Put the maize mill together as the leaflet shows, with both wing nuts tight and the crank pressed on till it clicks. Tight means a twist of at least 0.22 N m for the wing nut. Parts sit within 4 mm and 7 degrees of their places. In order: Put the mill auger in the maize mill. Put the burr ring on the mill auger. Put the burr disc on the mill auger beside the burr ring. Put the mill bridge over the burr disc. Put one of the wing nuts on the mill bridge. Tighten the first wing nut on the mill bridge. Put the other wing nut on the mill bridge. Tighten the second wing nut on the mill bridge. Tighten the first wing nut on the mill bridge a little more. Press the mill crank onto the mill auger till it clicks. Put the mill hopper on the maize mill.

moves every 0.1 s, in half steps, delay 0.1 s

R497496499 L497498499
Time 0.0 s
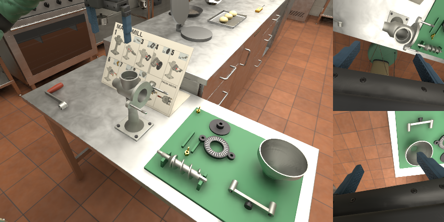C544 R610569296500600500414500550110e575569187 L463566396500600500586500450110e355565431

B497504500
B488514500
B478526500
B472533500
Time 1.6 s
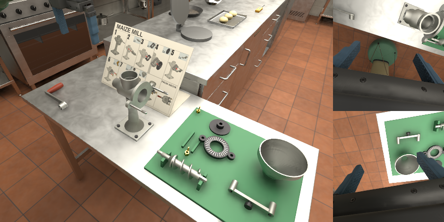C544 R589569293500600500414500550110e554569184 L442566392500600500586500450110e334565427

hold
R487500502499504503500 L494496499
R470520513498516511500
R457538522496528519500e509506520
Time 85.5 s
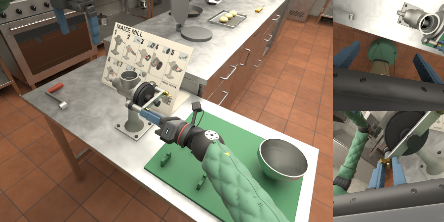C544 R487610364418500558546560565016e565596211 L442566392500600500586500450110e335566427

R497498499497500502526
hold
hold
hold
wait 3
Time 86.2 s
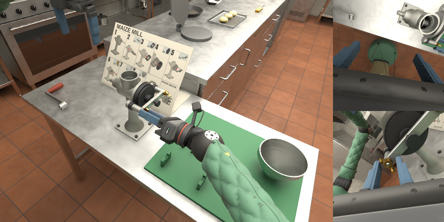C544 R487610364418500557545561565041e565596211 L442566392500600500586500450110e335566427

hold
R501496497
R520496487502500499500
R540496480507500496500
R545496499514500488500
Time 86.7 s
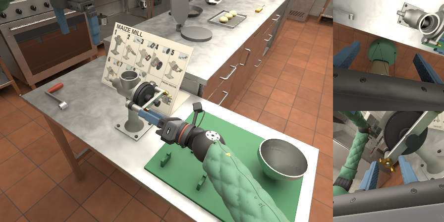C544 R489610363418500558545561565042e564596209 L442566392500600500586500450110e335566427

R536496524522500483500
R529498543527500479500
R530500548530500480500e509506549
R531496546532500479500
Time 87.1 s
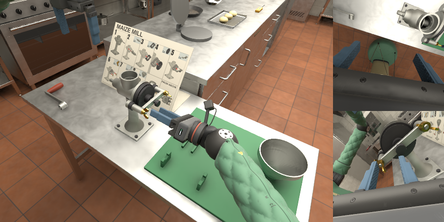C544 R498610366418500558551547572042e565598211 L442566392500600500586500450110e334566427

R530496545532500479500
R529496543530500477500
R528496546529502478500
R522496543527502482500
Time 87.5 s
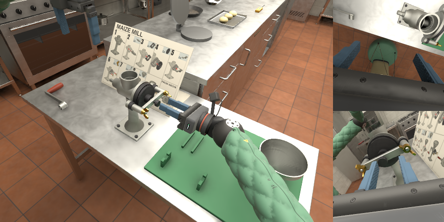C544 R505610376418500557556521580042e566599219 L443566392500600500586500450110e335565427

R513496542523500484500
R495496535515500490500e502508547
R480496528508500494500e502502542
R475496520
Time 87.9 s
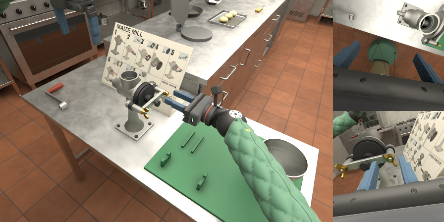C544 R508610385418500557557502582042e566601227 L443566392500600500586500450110e334565427

R480496513
hold
hold
hold
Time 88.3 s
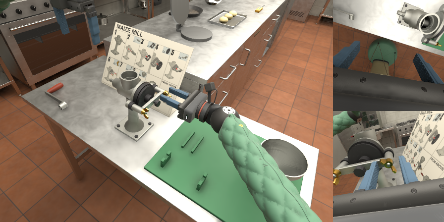C544 R504610388418500557557500582042e567601231 L442566392500600500586500450110e335565427

R497496499500500500460
R496496501500500500460
R496496501499500498460
hold
hold
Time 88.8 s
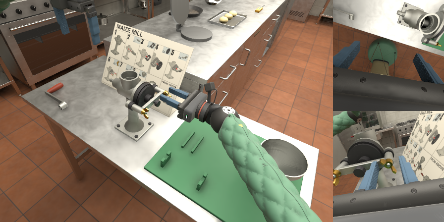C544 R504610388418500557557500582042e567601231 L442566392500600500586500450110e335565427

hold
R499498498500500500466
hold
R497498499497500502500
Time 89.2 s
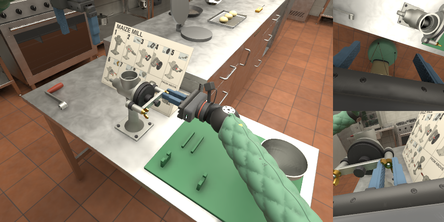C544 R504609388418500557557500582016e567601231 L442566392500600500586500450110e335565427

R497498499493500504500
R497498499492500506500
hold
hold
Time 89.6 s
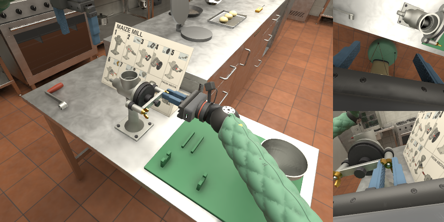C544 R504609388418500557557504582016e567601231 L442566392500600500586500450110e335565427

R499498498471500522500
R499498498443500541500
R499498498430500550500e502470513
R499498498435500546500
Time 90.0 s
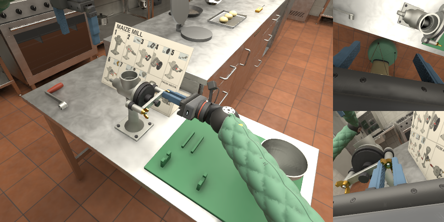C544 R504609388418499558554535577016e567599231 L442566392500600500586500450110e335565427

R497498499457500529500
R497498499482500512500
hold
hold
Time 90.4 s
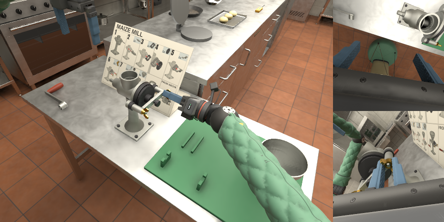C544 R504609388418500558546560566016e567595232 L443566392500600500586500450110e335565427

R499498498497500502526 L478524510506486501500e464484497
R499498496 L461552521510472501500e428466493
R513498487 L451562528512464499500e413456489
R526494478 L451562528513464501500e421450483
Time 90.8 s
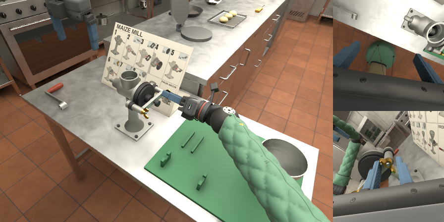C544 R505610388418500558546561565041e567595231 L438573395499600504592503461110e327561426

R529496478 L453562527513464501500e429452480
R519496485 L453564527514464500500e442474486
R506496494 L453562527513466501500e456502496
L451564528513466501500e465520502
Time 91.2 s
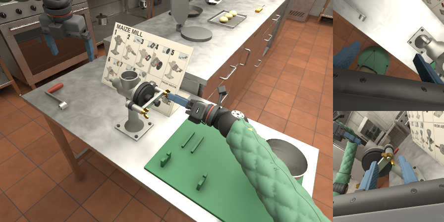C544 R510609384418499558545561565042e566595227 L429587401496599514599506487110e310552422

R497498499 L453564527513466501500e469526504
L453562527513466501500e472528505
L453562524513464501500e473526503
L452562525513464501460
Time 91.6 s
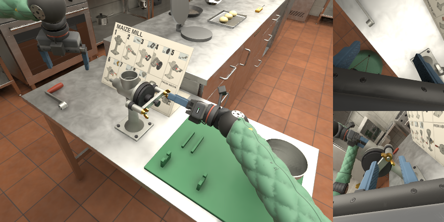C544 R510610384418500558545561565042e566595227 L419601407490597521599507513110e302555422

L453562524513466501460
L450564526513466501460
L452564525513464501460
L452562525513464501460e482526502
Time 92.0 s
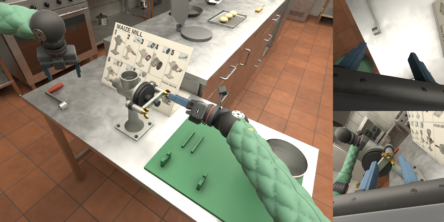C544 R510610384418500558545561565042e566595227 L410614412484595526592506538076e295561422

L452564525513464501460
L452562525513466501478
L451564523513466501500
L451562523514466503500
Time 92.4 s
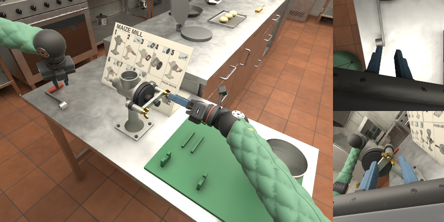C544 R510610384418499558545561565042e566595227 L400628418475592529580502561026e290566422

L451562523514464503500
L453562524513466501500e487526502
L463548517510474501500e494502499
L475530510507482500500e503482498
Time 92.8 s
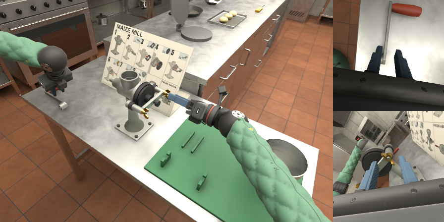C544 R510610384418500558545561565042e566595227 L391642423467589530563497578026e285573422

L486512504e509484499
hold
L497498499500500500500
hold
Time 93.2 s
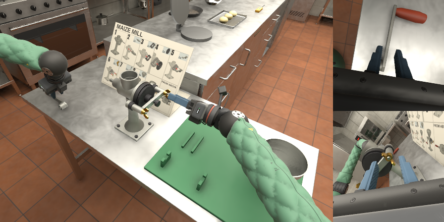C544 R510610384418499558545561565042e566595226 L388644424465588531558495581026e284569421

L498502501
L498518501
L497536499
L497540499
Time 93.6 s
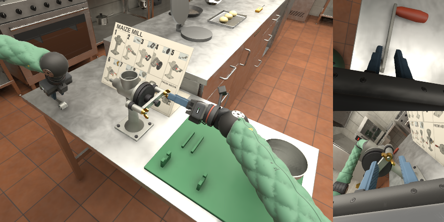C544 R510610384418499558545561565042e566595227 L388647424465588531558495581026e285570421

L497534499
R497496499 L497524499
L499520498
L499508498
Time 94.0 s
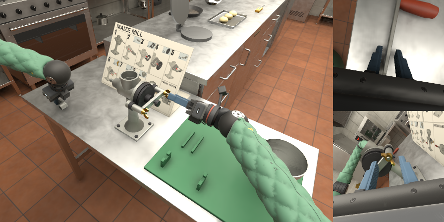C544 R510610384418500558545561565042e566595227 L388654424465588531558495581026e286574422

hold
hold
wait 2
L494496499
hold
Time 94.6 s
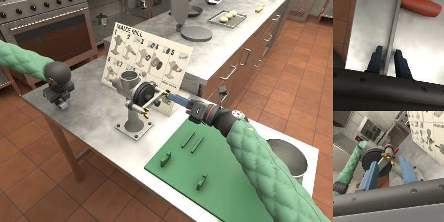C544 R510610384418500558545561565042e566595227 L388655424465588531558495581026e286575422

hold
hold
L497498499502500499474
hold
hold
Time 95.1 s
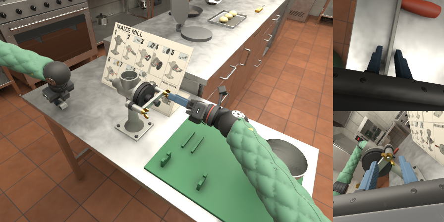C544 R510610384418499558545561565042e566595227 L388655424465588531558494581018e285575422

hold
L500484500
L503460498499498496500
L511448495502492489500e498480497
